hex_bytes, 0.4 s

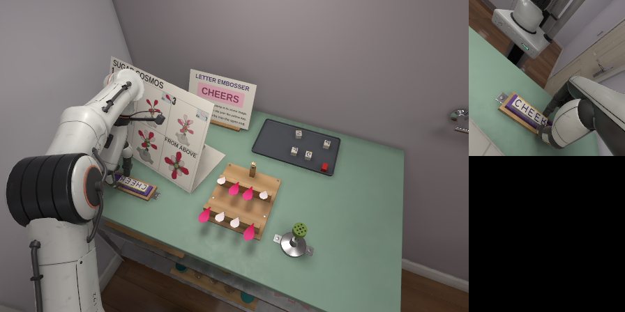R -355 715 483, -11 99 5, -38 0 -92, 10, tips 22 44 177, 22 88 179, 10 63 92, -14 60 82, -31 59 74. Base. Camera 1634, 0 78 62, 100 0 0

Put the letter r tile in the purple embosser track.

8037FF806800800800E477FD7C18057F4851802800800800800800800800800800800800800
